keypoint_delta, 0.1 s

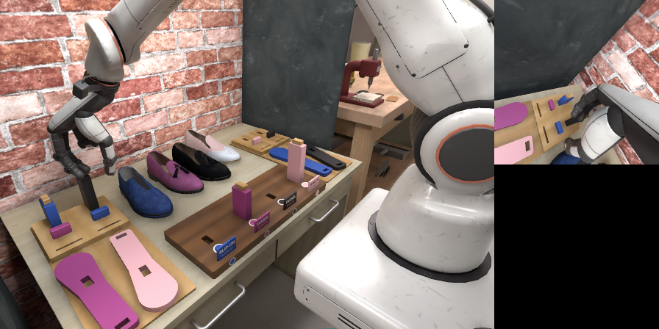R -353 331 590, 11 99 3, -98 11 14, 50, tips 21 31 177, 34 102 178, 9 102 178, -14 57 94, -31 56 84. Base. Camera 495, 0 48 88, 100 0 0

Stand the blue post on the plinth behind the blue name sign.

R459510491482505519489497488t500500500r500500500l500500500 B500500500
